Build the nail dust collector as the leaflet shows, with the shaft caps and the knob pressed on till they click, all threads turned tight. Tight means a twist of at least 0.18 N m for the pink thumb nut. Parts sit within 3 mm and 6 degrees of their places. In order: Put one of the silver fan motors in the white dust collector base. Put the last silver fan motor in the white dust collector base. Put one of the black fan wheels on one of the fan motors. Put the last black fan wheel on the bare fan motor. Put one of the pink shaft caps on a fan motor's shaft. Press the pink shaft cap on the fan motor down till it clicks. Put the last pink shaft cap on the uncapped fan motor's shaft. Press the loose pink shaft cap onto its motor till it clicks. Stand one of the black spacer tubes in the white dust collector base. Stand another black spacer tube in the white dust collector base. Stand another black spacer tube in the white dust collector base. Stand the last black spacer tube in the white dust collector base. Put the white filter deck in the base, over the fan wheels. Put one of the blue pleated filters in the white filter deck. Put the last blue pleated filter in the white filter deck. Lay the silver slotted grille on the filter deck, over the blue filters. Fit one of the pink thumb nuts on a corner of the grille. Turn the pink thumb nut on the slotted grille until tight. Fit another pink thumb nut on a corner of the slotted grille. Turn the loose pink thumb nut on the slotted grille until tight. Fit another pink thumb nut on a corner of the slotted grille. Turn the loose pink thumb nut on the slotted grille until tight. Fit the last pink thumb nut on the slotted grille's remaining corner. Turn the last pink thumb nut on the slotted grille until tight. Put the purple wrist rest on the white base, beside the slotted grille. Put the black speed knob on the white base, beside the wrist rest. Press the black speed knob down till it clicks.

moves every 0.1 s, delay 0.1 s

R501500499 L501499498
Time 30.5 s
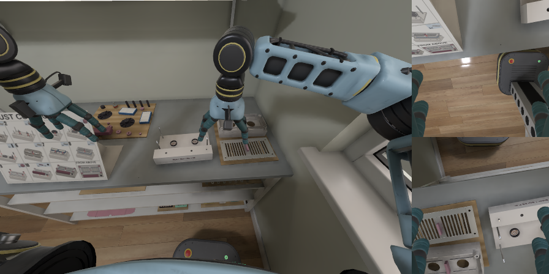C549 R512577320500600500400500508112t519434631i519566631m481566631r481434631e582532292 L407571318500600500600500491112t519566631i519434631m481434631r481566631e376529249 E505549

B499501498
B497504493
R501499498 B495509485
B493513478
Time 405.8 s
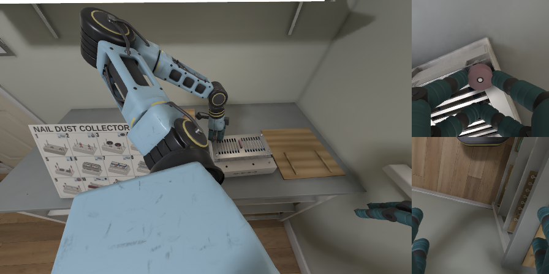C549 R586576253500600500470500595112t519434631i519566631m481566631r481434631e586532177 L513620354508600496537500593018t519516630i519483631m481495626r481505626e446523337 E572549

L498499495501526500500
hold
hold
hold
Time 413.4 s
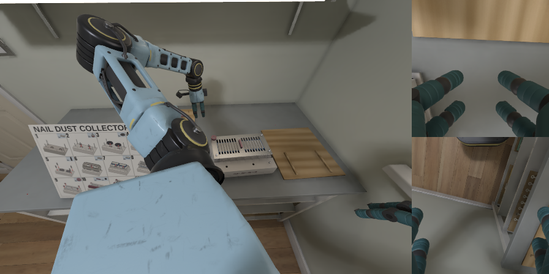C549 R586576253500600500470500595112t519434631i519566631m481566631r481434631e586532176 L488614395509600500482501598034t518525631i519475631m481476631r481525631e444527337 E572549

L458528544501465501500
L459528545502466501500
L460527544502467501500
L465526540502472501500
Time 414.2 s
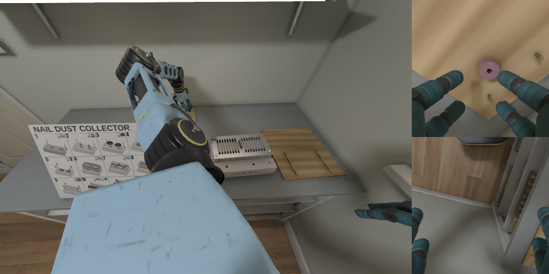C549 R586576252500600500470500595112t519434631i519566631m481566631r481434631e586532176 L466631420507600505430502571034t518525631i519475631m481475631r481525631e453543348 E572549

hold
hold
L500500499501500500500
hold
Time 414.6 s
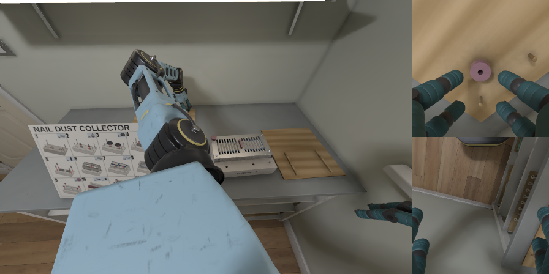C549 R586576252500600500470500595112t519434631i519566631m481566631r481434631e586532176 L465632422506600506430500571034t518525631i519475631m481475631r481525631e454544349 E572549

hold
L501506500
L503512502
L503516502
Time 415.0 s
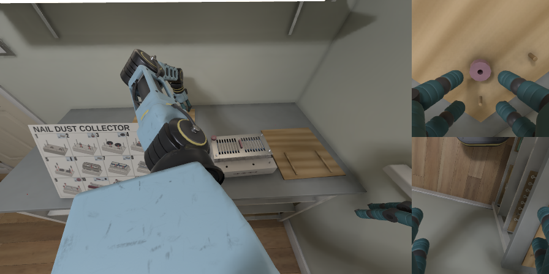C549 R586576252500600500470500595112t519434631i519566631m481566631r481434631e586532176 L465633422506600506429500571034t518525631i519475631m481475631r481525631e455545350 E572549

L502515501
L500510500
hold
L499501498
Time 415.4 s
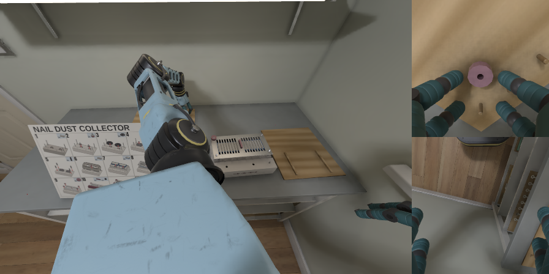C549 R586576252500600500470500595112t519434631i519566631m481566631r481434631e586532176 L466638423507600506429500571034t518525631i519475631m481475631r481525631e457548351 E572549

Lt500494500i500505500m500505500r500495500
Lt500499500i500502500m500502500r500498500
Lt500495499i500508499m500508499r500492499
Lt500495500i500504500m500504500r500496500
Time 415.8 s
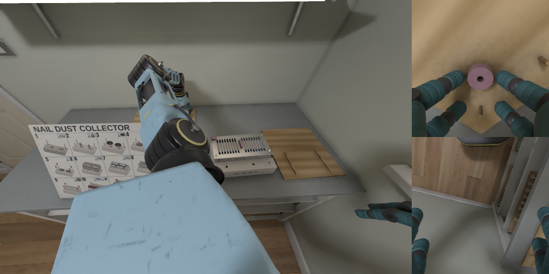C549 R586576252500600500470500595112t519434631i519566631m481566631r481434631e586532176 L466638423506600506429500571028t518522631i519478631m481478631r481523631e457548351 E572549

Lt500496500i500504500r500496500
Lt500496501i500504501m500503501r500497501
Lt500502500i500499500m500503500r500496500
Lt500497499i500504499m500503499r500497499
L500499499t500493497i500510496m500509497r500491497
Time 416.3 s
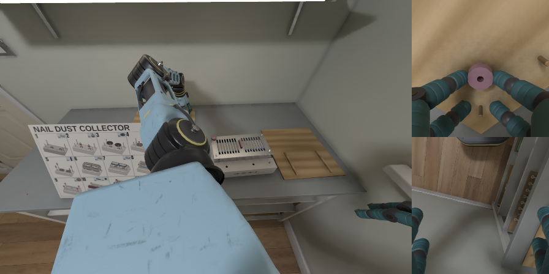C549 R586576252500600500470500595112t519434631i519566631m481566631r481434631e586532176 L466638423506600506429500571022t518519632i519481631m481483631r481517631e457548351 E572549

Lt500488496i500517494m500514494r500487494
Lm500512495
Lt500489497i500517494m500509496r500491496
hold
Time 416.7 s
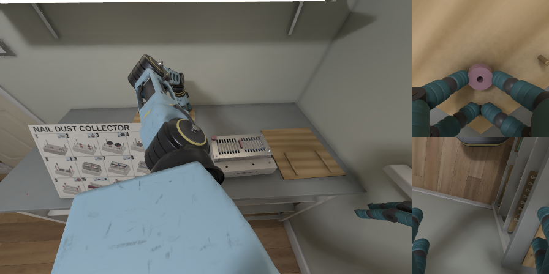C549 R586576252500600500470500595112t519434631i519566631m481566631r481434631e586532176 L466638423506600506429500571019t518517630i519482631m481494627r481507627e457548351 E572549

Lm500504499r500496499
hold
hold
L500487498500499500500
L504475497500495500500
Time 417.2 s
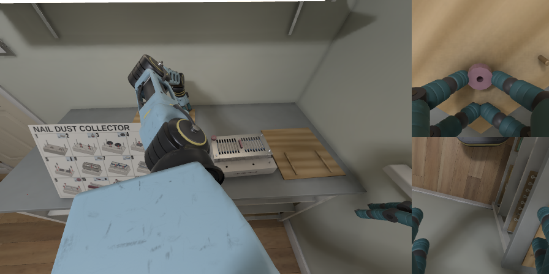C549 R586576252500600500470500595112t519434631i519566631m481566631r481434631e586532176 L466638423506600506429500571019t518517631i519482631m481494627r481507627e457548351 E572549

L515466492500484500500
L529464486500472500500
L541463480500461500500e496467491
L548463476500454499500
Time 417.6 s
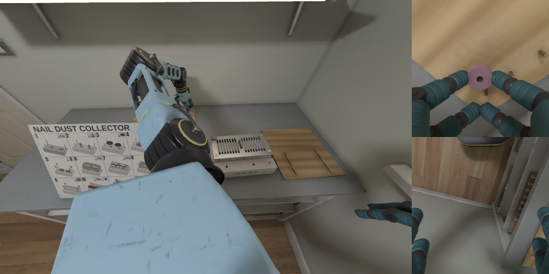C549 R586576252500600500470500595112t519434631i519566631m481566631r481434631e587532176 L470629421505600507420500560019t518517631i519482631m481494627r481507627e454542348 E572549

L551463473500451499500
L552463471500449499500
L552464468500449499500
L552465466499449499500
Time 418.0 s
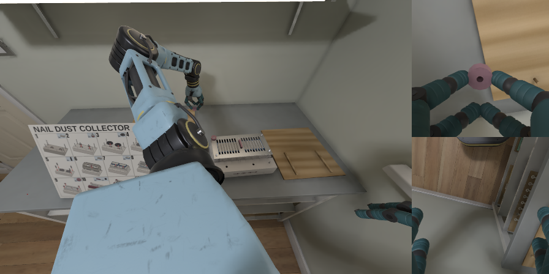C549 R586576252500600500470500595112t519434631i519566631m481566631r481434631e586532176 L486617413501600510401500510019t518517631i519482631m481494627r481507627e454530345 E572549

L551468463499449499500e516477497
L551470462499449499500e518479497
L551474459500449499500e520481498
L551477457500449499500e522484500
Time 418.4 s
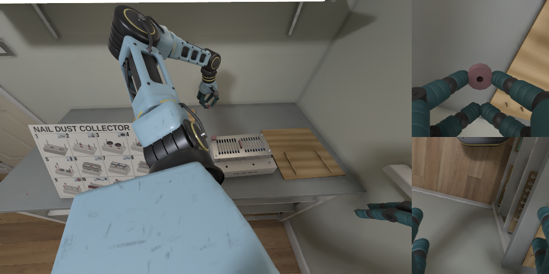C549 R586576252500600500470500595112t519434631i519566631m481566631r481434631e586532177 L503606402495600509411500454019t518517631i519482631m481494627r481507627e459522344 E572549

L551481456499449499500e524486501
L551486455499448498500
L552492455499448498500
L553497455499449499500e535492504
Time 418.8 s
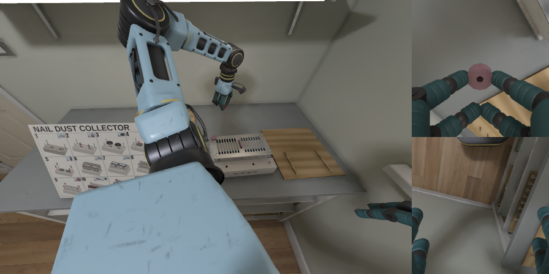C549 R586576253500600500470500595112t519434631i519566631m481566631r481434631e586532177 L520600388492600505451501413019t518517631i519482631m481494627r481507627e466516344 E572549

L554502455499449499500e541493504
L554507456500449499500e545493502
L554512458500448498500e549495500
L554516459500448498500e548501501
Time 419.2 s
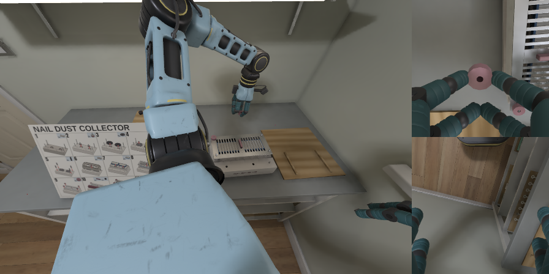C549 R586576253500600500470500595112t519434631i519566631m481566631r481434631e586532177 L540600372490599500515502401019t518517631i519482631m481494627r481507627e483512344 E572549

L554521462499449498500e546510504
L552524465499451498500e542517506
L542525473499458498500e533521508
L531522481499466498500e524519506
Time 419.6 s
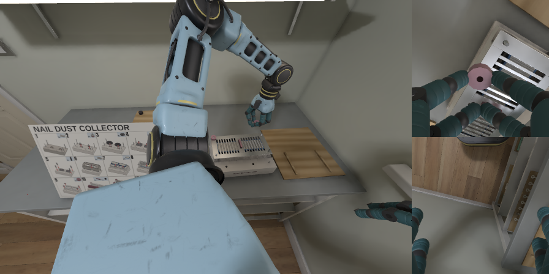C549 R586576253500600500470500595112t519434631i519566631m481566631r481434631e586532177 L555606361491600496561502420019t518517631i519482631m481494627r481507627e495514345 E572549

L517515489500479498500e514513504
L507507494500489498500
L502502497
hold
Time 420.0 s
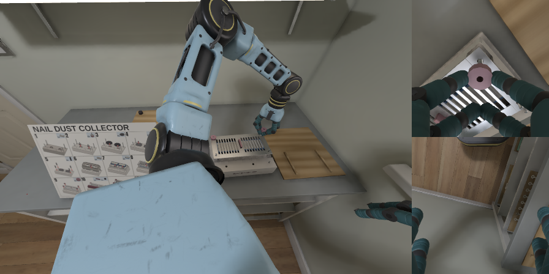C549 R585576253500600500470500595112t519434631i519566631m481566631r481434631e586532177 L563612357494600494581501442019t518517631i519482631m481494627r481507627e501519346 E572549

hold
hold
L499503500
L498507501
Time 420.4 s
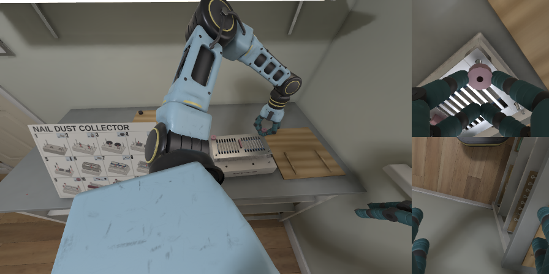C549 R586576253500600500470500595112t519434631i519566631m481566631r481434631e586532177 L563612356495600493582500443019t518517631i519482631m481494627r481507627e501519346 E572549

L498509501
L499509500
L499508499500500499500
L499508499
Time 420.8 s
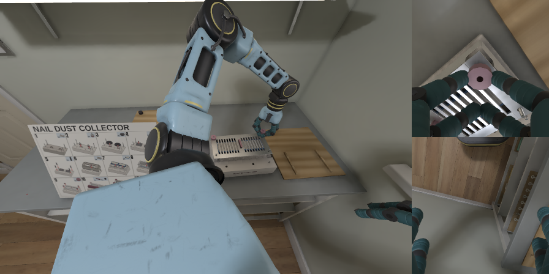C549 R586576253500600500470500595112t519434631i519566631m481566631r481434631e586532177 L563616357495600493582500443019t518517631i519482631m481494627r481507627e502520347 E572549

L499509499
L499508499
L500505499
hold
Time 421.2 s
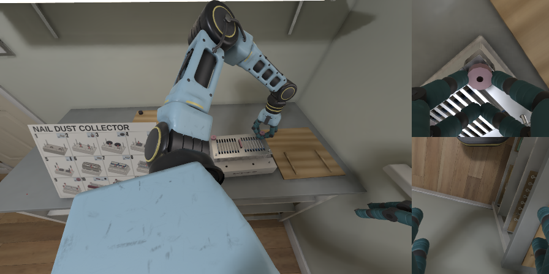C549 R586576253500600500470500595112t519434631i519566631m481566631r481434631e586532177 L563618357495600493582500443019t518517631i519482631m481494627r481507627e502522347 E572549

hold
hold
L496500501500524500500
L494500504500549500500
L493500507500567500500
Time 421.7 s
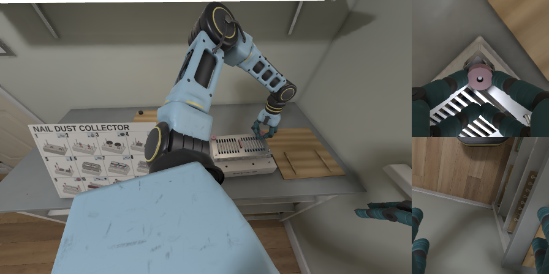C549 R586576253500600500470500595112t519434631i519566631m481566631r481434631e586532177 L562619358494600494568500426019t518517631i519482631m481494627r481507627e502523348 E572549

L494500509500574501500e496510506
L496500510501576501500e497508505
L499500510501577500500e497507504
L501500510500577500500
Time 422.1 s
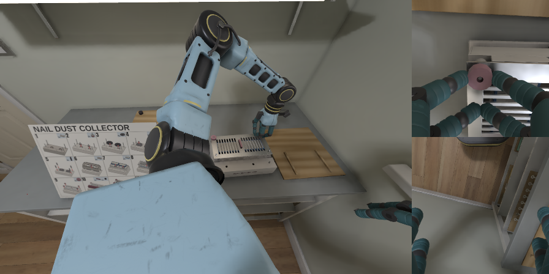C549 R586576253500600500470500595112t519434631i519566631m481566631r481434631e586532177 L561619361492600500500500400019t518517631i519482631m481494627r481507627e500526350 E572549

L503500509500576500500
L505500508500576501500
L507500506501576500500
L509500504501577500500
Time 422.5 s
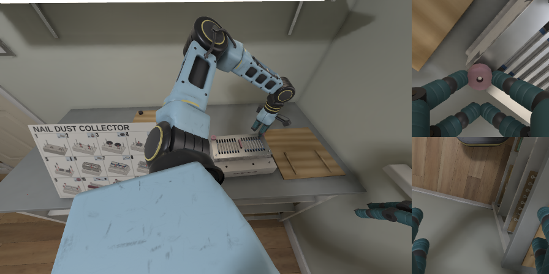C549 R586576253500600500470500595112t519434631i519566631m481566631r481434631e586532177 L563619364495600506423500436019t518517631i519482631m481494627r481507627e498528351 E572549

L510500502501577500500
L511500499501577500500
L510500497501577500500
L510500495500577500500
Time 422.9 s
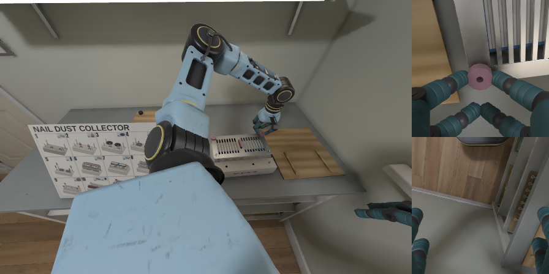C549 R586576253500600500470500595112t519434631i519566631m481566631r481434631e586532177 L566619365502600509402501518019t518517631i519482631m481494627r481507627e496532353 E572549

L509500492500577500500
L507500491500576500500
L505500489501576500500
L503500488501576500500
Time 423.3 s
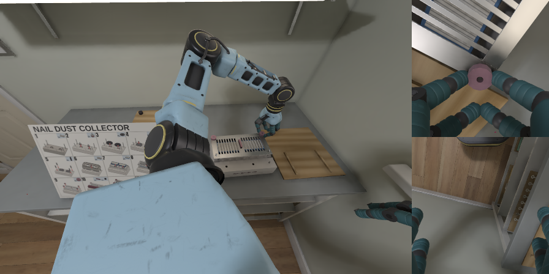C549 R586576253500600500470500595112t519434631i519566631m481566631r481434631e586532177 L570619363508600504451501587019t518517631i519482631m481494627r481507627e494535354 E572549

L500500487500577500500
L498500487500577500500
L496500488500577500500
L493500489500577499500
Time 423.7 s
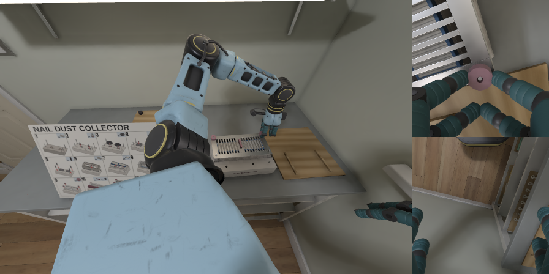C549 R586576253500600500470500595112t519434631i519566631m481566631r481434631e586532177 L570619359508600496545500589019t518517631i519482631m481494627r481507627e494537355 E572549

L492500491500572500500t500492497i500513495m500503498
L493501493500552500500t500497500i500504499m500501500r500499500
L495500496500529500500t500501500i500499500m500499500r500501500
L498500498t500503500i500497500m500497500r500503500
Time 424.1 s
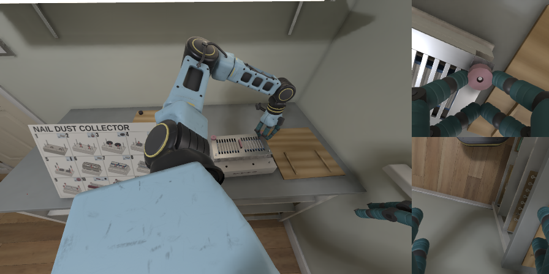C549 R586576253500600500470500595112t519434631i519566631m481566631r481434631e586532177 L568619357504600493590500543021t519518631i519481631m481493628r481507628e493538355 E572549

Lt500505499i500495500m500495500r500505500
Lt500507500i500493500m500488502r500512502
Lt500504500i500495500m500487503r500512503
Li500499500m500488503r500511503
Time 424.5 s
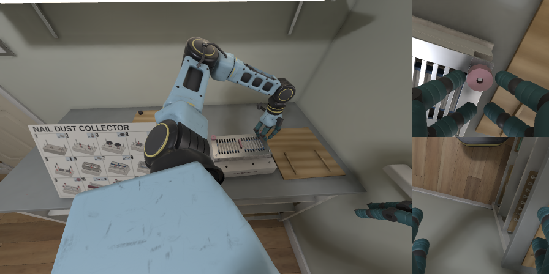C549 R586576253500600500470500595112t519434631i519566631m481566631r481434631e586532177 L568619357504600492591500540031t519524631i519476631m481487628r481514628e493539355 E572549

Lr500507502
hold
Lm500498501r500503501
hold
Lm500499500
Lm500499500
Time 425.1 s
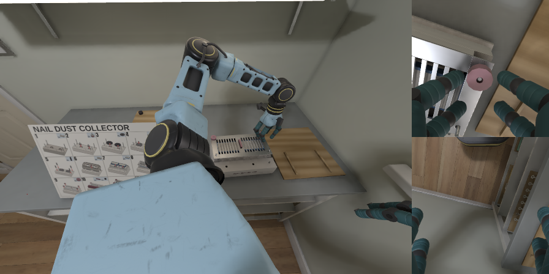C549 R586576253500600500470500595112t519434631i519566631m481566631r481434631e586532177 L568619357504600492591500541032t519524631i519476631m481477631r481524631e493539355 E572549

hold
L501499499500487500500
L503499502500465500500
L505499504500444500500
L506499507500432500500
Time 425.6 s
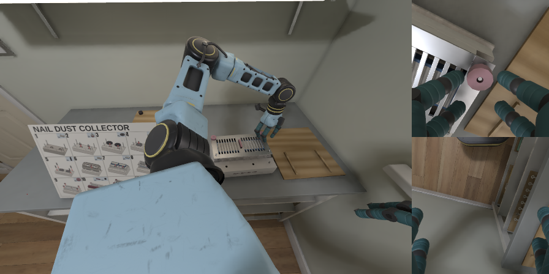C549 R586576253500600500470500595112t519434631i519566631m481566631r481434631e586532177 L569619357505600493580500559032t519524631i519476631m481476631r481524631e493538355 E572549

L504499508500428500500
L503498509500426500500
L501498509500426499500
L498499509500426500500
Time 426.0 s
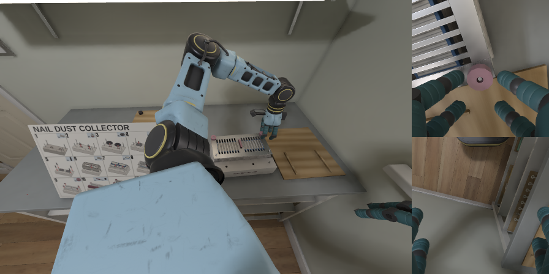C549 R586576253500600500470500595112t519434631i519566631m481566631r481434631e586532177 L570619360509600499512500599032t519524631i519476631m481476631r481524631e494536355 E572549

L496499509500426500500
L493499508500426500500
L492498507500426500500
L490498505500426500500
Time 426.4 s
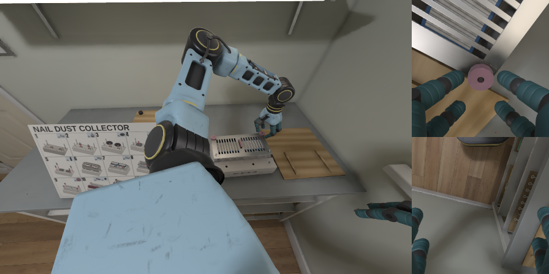C549 R586576253500600500470500595112t519434631i519566631m481566631r481434631e586532177 L569619364507600505433501574032t519524631i519476631m481476631r481524631e495534354 E572549

L489498503501426500500
L488499501501426500500
L488499499500426500500
L488498496500426500500
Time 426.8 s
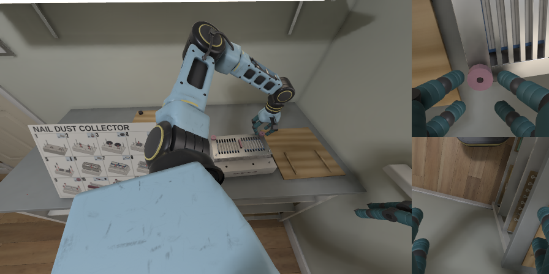C549 R586576253500600500470500595112t519434631i519566631m481566631r481434631e586532177 L565619365499600509401500489032t519524631i519476631m481476631r481524631e497530352 E572549

L489498494500426500500
L490499492500426500500
L492499491500426500500
L494499489500426500500
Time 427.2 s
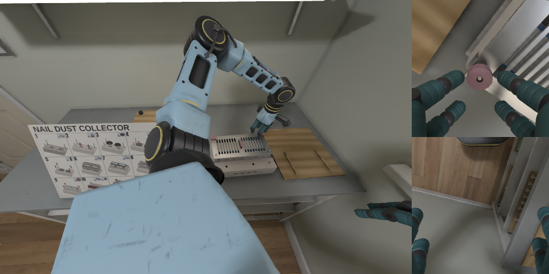C549 R586576253500600500470500595112t519434631i519566631m481566631r481434631e586532177 L562619364494600506434500425032t519524631i519476631m481476631r481524631e498528351 E572549

L496499490500438500500t500495500i500505500m500505500r500494500
L497499493500461500500
Lm500505500
Lt500498500i500502500m500502500r500499500
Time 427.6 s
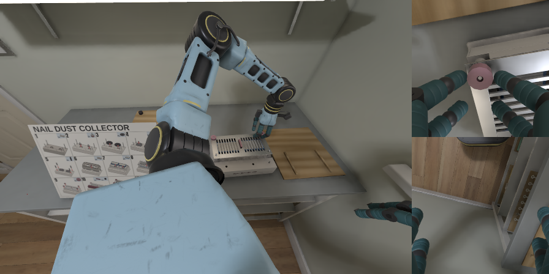C549 R586576253500600500470500595112t519434631i519566631m481566631r481434631e586532177 L561619361492600501492500400024t519520631i519480631m481480631r481520631e499526350 E572549

Lt500497499i500505498m500505498r500494498
Lt500493498i500511496m500511496r500489496
Lt500490496i500517494m500516494r500483493
Lr500487495
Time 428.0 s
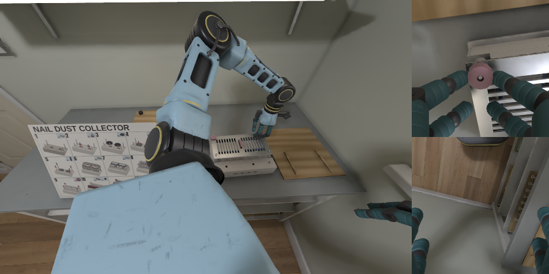C549 R586576253500600500470500595112t519434631i519566631m481566631r481434631e586532177 L561619361492600500494500400020t519518630i519481630m481486629r481513629e499526350 E572549

Lt500490497i500516495r500491497
hold
Li500516494
Lt500491497i500516494m500504499r500496498
Lt500492498i500514495m500503500r500498499
Lt500493498i500513496m500501500r500499500
L499498499500504500500t500494498i500511496m500499500r500501500
L500499502500524500500t500495499i500510497r500502501
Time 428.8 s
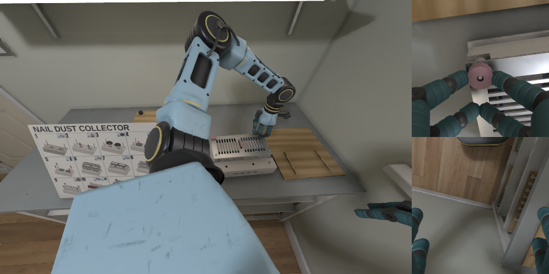C549 R586576253500600500470500595112t519434631i519566631m481566631r481434631e586532177 L561619361492600500494500400019t518517631i519482631m481492628r481506627e499526350 E572549

L501499505500547500500t500496499i500508498m500497501r500503501
L503499508500564500500r500503501
L505499508500572500500t500497499i500507498m500497501
L507499506501575500500r500502501
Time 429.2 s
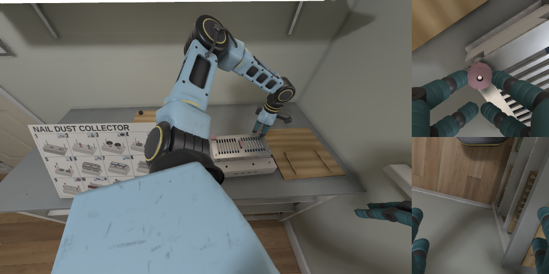C549 R586576252500600500470500595112t519434631i519566631m481566631r481434631e586532176 L562619364493600505437500422020t519518631i519481631m481490628r481509628e498528351 E572549

L509499504501576500500m500498501
L510499502501576500500m500499500
L510499500500576500500t500496499i500509497m500501500r500499500
L510499498500576500500
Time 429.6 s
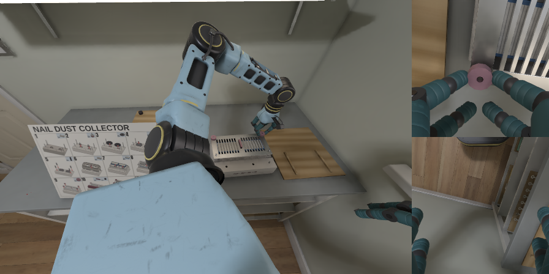C549 R586576252500600500470500595112t519434631i519566631m481566631r481434631e586532176 L565619365499600509401500487020t519518631i519481631m481488629r481510629e496531352 E572549

L510499495500576500500
L509499493500576500500
L508499491500576500500i500507498m500499500r500501500
L505499489500576500500t500496499
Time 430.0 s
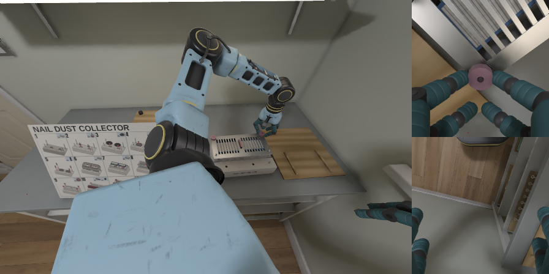C549 R586576252500600500470500595112t519434631i519566631m481566631r481434631e586532176 L569619364506600506426500567020t519518631i519482631m481489629r481509629e495534354 E572549

L503499488500576499500t500497499i500506498r500502500
L501499487500576499500m500499501
L499499487500576499500
L496499488500576500500t500495498i500508497m500502499r500498499
